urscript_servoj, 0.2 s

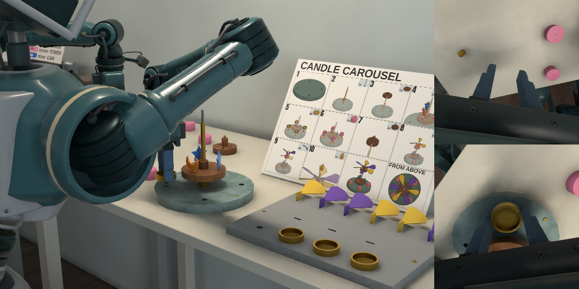R joints 115 7 -110 105 -69 69 -65, 358 33 37, 1 0 -100, 43 90 0, 46. L joints 129 61 -115 118 -70 90 -152, 379 266 116, 0 0 -100, -42 -91 0, 34. Torso joints 263. Base. Camera -432 -1010 496, 64 71 -29, 74 -67 -1
servoj([2.0057, 0.1270, -1.9159, 1.8271, -1.2076, 1.2118, -1.1341]) # right
rq_move(149) # right
servoj([2.2515, 1.0712, -2.0155, 2.0659, -1.2223, 1.5767, -2.6511]) # left
rq_move(176) # left
set_torso([0.263])
set_base([0.000, 0.000, 0.0000])

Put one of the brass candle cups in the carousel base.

servoj([1.9955, 0.1234, -1.9245, 1.8284, -1.2200, 1.2024, -1.1292]) # right
rq_move(172) # right
set_base([0.000, 0.000, 0.0001])
